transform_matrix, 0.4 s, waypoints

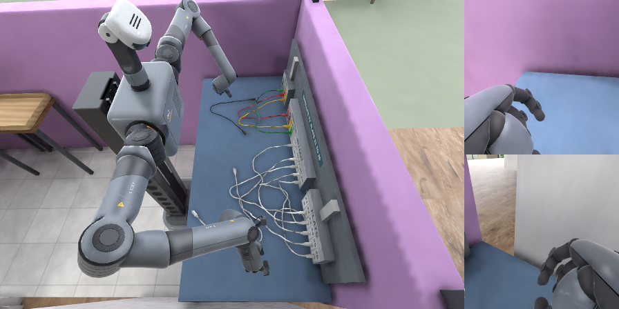R 443 -483 143, 40 11 -91, 9 -99 -8, 6, tips 17 31 108, 25 62 109, 6 44 75, -13 40 66. L 299 456 77, 36 20 -91, 61 -79 7, 39, tips 17 -7 120, 27 -81 116, 6 -43 75, -13 -40 67. Base. Camera 364 -569 984, -3 53 -85, 100 -1 -4
right matrix: 0.911 0.090 0.402 0.443 0.051 -0.993 0.106 -0.483 0.409 -0.076 -0.909 0.143; gripper: 0.006; thumb: 0.017 0.031 0.108; index: 0.025 0.062 0.109; middle: 0.006 0.044 0.075; ring: -0.013 0.040 0.066
left matrix: 0.708 0.610 0.355 0.299 0.581 -0.789 0.198 0.456 0.401 0.066 -0.914 0.077; gripper: 0.039; thumb: 0.017 -0.007 0.120; index: 0.027 -0.081 0.116; middle: 0.006 -0.043 0.075; ring: -0.013 -0.040 0.067
base: 0.000 0.000 0.000

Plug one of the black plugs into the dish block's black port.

right matrix: 0.911 0.090 0.402 0.443 0.051 -0.993 0.106 -0.482 0.409 -0.076 -0.910 0.142; thumb: 0.017 0.030 0.108; index: 0.025 0.063 0.109; middle: 0.006 0.044 0.074
left matrix: 0.756 0.540 0.370 0.340 0.518 -0.839 0.167 0.461 0.401 0.065 -0.914 0.076; gripper: 0.014; thumb: 0.017 -0.025 0.108; index: 0.026 -0.065 0.109; middle: 0.006 -0.043 0.074; ring: -0.013 -0.040 0.066
